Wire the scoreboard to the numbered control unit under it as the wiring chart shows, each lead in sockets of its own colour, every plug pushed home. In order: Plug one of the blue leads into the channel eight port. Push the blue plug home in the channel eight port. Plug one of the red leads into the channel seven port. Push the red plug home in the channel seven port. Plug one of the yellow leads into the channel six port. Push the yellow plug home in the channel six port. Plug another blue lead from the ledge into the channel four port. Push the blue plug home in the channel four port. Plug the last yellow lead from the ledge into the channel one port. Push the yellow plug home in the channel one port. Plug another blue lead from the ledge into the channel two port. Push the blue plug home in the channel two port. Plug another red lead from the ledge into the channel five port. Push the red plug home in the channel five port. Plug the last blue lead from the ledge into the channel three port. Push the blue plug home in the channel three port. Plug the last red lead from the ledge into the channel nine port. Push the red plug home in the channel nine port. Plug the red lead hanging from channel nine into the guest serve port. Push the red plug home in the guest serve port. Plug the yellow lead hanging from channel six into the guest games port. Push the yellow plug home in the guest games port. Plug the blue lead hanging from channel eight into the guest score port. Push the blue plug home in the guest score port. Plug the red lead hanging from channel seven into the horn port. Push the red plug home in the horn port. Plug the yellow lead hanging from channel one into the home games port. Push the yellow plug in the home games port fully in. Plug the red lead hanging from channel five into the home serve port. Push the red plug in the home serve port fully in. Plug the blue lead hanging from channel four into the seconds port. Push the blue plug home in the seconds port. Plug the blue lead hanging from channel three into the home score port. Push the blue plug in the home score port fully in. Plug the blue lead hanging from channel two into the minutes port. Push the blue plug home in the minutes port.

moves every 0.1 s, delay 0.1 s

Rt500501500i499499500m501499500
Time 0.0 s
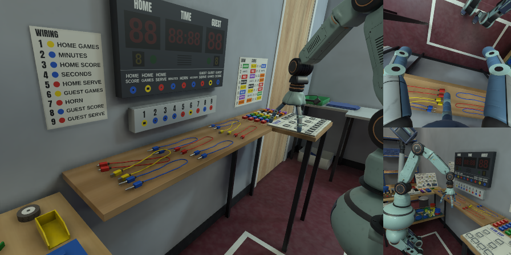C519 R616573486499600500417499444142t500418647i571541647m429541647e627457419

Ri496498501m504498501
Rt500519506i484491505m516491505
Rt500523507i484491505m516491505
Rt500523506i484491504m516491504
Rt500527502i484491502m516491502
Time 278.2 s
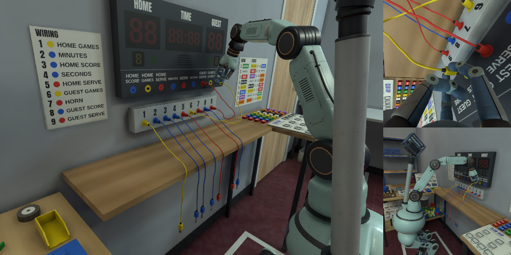C519 R539536536475593526435463567021t500528601i514503646m487504646e584491438

R495503506500498500500
hold
R499501501
hold
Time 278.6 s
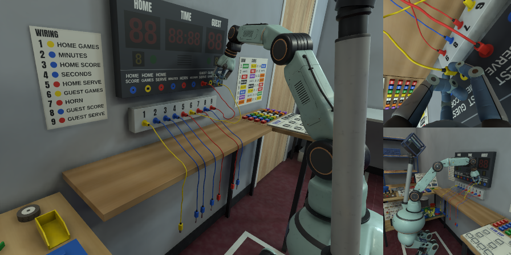C519 R537538539474593524431464563021t500528601i514503646m487504646e583495443

hold
hold
R496499502506504500500
R492499504511506500500
R493499502509504499500
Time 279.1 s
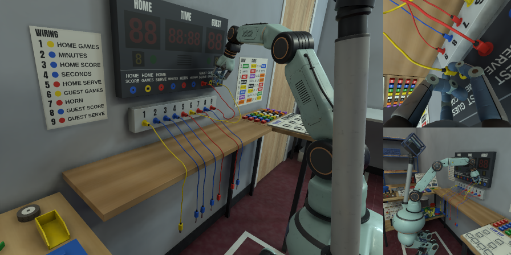C519 R535537540475592531434461564021t500528601i514503646m487504646e583494442

R496500502
R497500504
R497500504
R497500503
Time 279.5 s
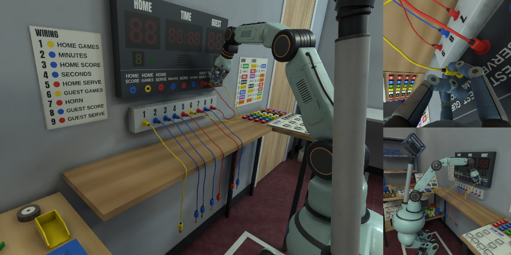C519 R534537541477590536435458563021t500527601i514503646m487504646e582492439

R497500502
R498500502
hold
R499500500
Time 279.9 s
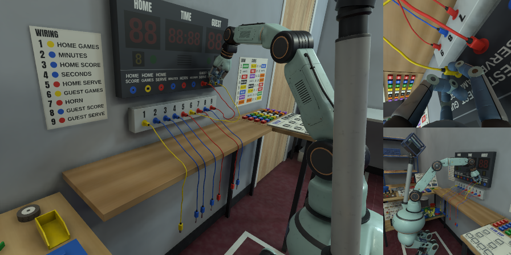C519 R533537542477590536435458563020t500528601i514502646m488503646e581493440

R499500500
hold
R496500503
R494499505
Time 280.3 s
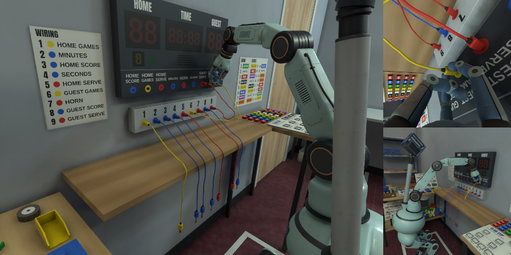C519 R533537542477590536435458563020t500527601i514502646m488503646e581493440

R495500504
R497501502
hold
hold
hold
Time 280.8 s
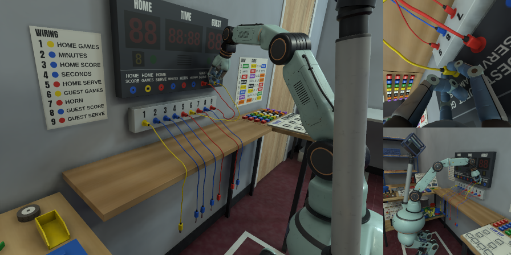C519 R532537543477590536435458563020t500528601i513500645m487501645e580495442

Rt500500499i506504499m494504499
hold
Rt500501500i506504499m494504499
Rt500501502i507505500m494504499
Rt500500501i507508501m492507501
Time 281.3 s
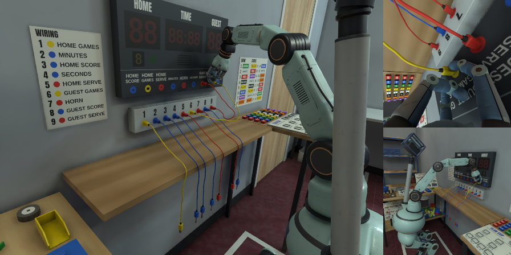C519 R531537543477590536435458563027t500528601i518504644m482505644e580495442

Rt500499498i504507502m495507502
Ri501505502
Ri500504502m500503502
Ri499506503
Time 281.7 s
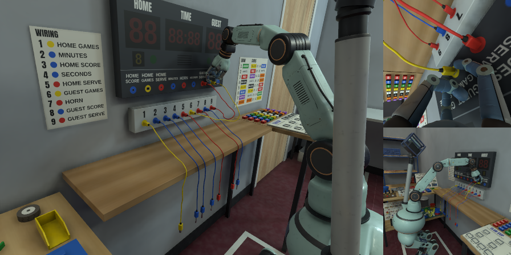C519 R531537543476590536435458563037t500527600i524510646m476512646e580495442

Ri498508502
Rt500500501i498509502
Ri497509501
Rt500501502i497508500
R501500500499500502500t500501502i497508498
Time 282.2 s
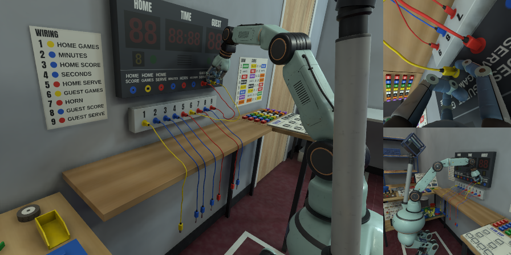C519 R531537543476590536434458563038t500528600i523513648m477513647e580495442

R504501498499499504500i499508498
R508501495499497505500i503506498
R511501492499496506500i505500498
R510501493499496506500i503495500
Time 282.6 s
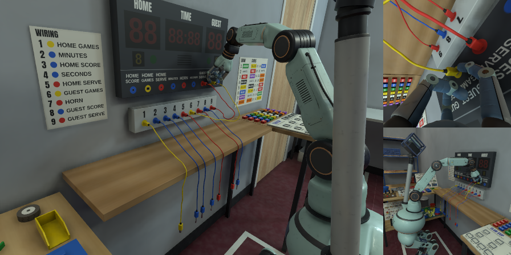C519 R533537541470589534435455561041t500529602i522520646m477513647e583493440

R507500495499498504500i500494501
R503501497499499502500
hold
hold
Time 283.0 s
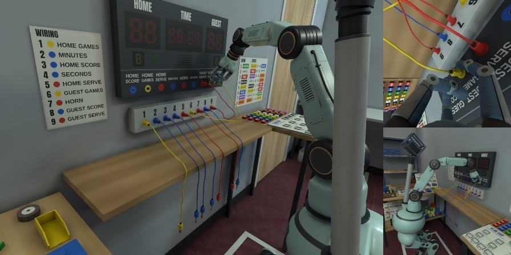C519 R536537539464587532436451559039t500528602i524514646m477513647e586490437

hold
Ri494496501m507497501
hold
Ri494496501m507497501
Ri493496501m508495500
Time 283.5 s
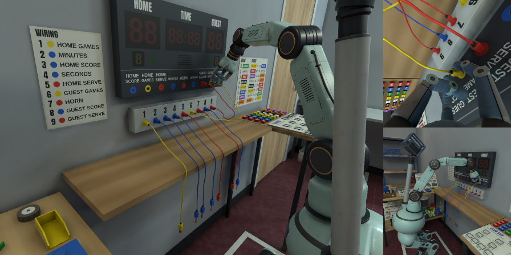C519 R536537539464588532436452559032t500528602i519511647m482511648e586490437

Ri493496500m508495499
Ri491495498m510494497
Ri491495497m509495497
Ri493496498m511494496
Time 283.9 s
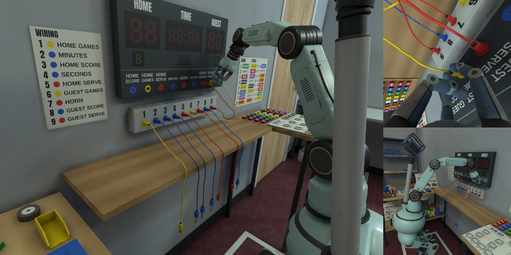C519 R536537539464588532436452559020t500529602i511506647m489505647e586490437

Ri489495496m512495495
Ri488495495m513495493
Rt500500499m515495492
Rt500499498m515497492
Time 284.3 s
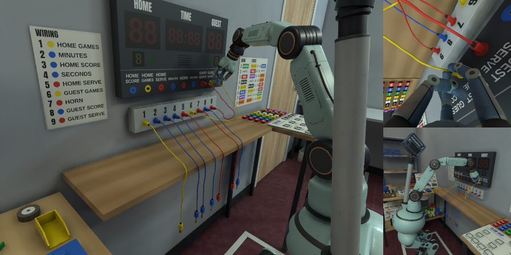C519 R535537539464588532436452559015t500528602i510504648m493503647e586490437

Rm515498492
Rm514499492
R500500500
R496500504
R491500508
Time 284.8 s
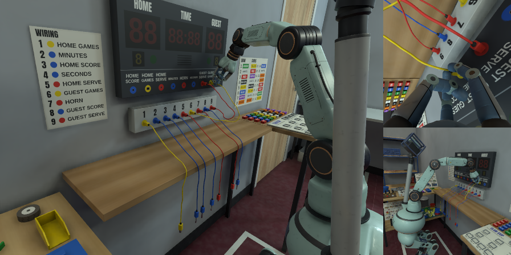C519 R535538540464588532436452559014t500527600i511503648m494502646e585490437

R488500511
R488500512t500501502m501506501
R490501510m501513503
Rt500500498m499515504
